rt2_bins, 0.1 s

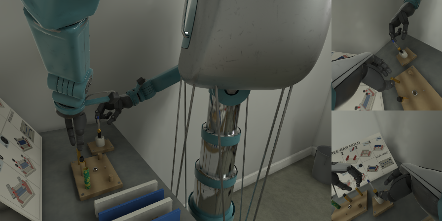R 396 -9 881, 5 89 -46, 100 -6 0, 12, tips 15 27 124, 15 66 125, 6 44 74. L 409 152 881, -1 -1 -100, -65 76 0, 22, tips 15 -28 124, 23 -65 125, 7 -65 125. Base. Camera 136 626 1157, 7 -94 -33, -100 -9 3

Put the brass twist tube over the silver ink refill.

0 128 128 128 128 128 128 222 128 128 128 128 128 128 128 128 128 129 128 125 128 128 128 196 128 128 128 128 128 128 128 128 128 128 128 128
